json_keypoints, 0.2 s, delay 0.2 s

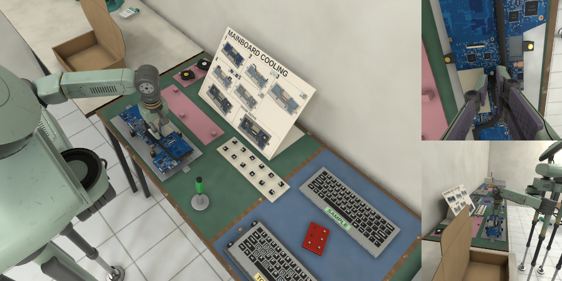R 537 167 66, 0 0 -100, -100 9 0, 12. Base. Camera 227 -494 974, 38 45 -81, 76 -65 0
{"arm": {"points": [537.4, 167.4, 186.3, 553.1, 165.8, 66.3, 521.3, 168.8, 66.4]}, "base": [0.0, 0.0, 0.000]}

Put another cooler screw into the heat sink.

{"arm": {"points": [538.7, 161.2, 195.6, 554.3, 159.7, 75.6, 522.4, 162.6, 75.6]}}
